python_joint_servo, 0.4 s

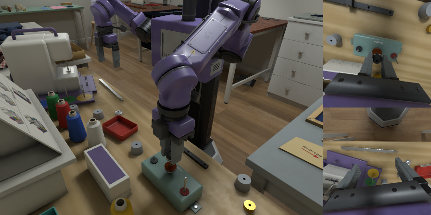R joints 152 51 49 126 -25 -98 87, 379 -190 163, 0 0 -100, 0 100 0, 94. L joints 134 16 6 65 7 -82 11, 613 343 112, 0 0 -100, 18 98 0, 26. Torso joints 563. Base. Camera 932 574 498, -65 -54 -53, -64 77 1
right.servo_j([2.656, 0.898, 0.849, 2.192, -0.436, -1.706, 1.525])
right.gripper.move(0.094)
left.servo_j([2.342, 0.283, 0.100, 1.142, 0.122, -1.434, 0.196])
left.gripper.move(0.026)
torso.move(0.563)
base.move(0.000, 0.000, 0.000)

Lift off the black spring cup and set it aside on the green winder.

left.servo_j([2.455, 0.235, 0.105, 1.311, 0.117, -1.376, 0.247])
left.gripper.move(0.021)
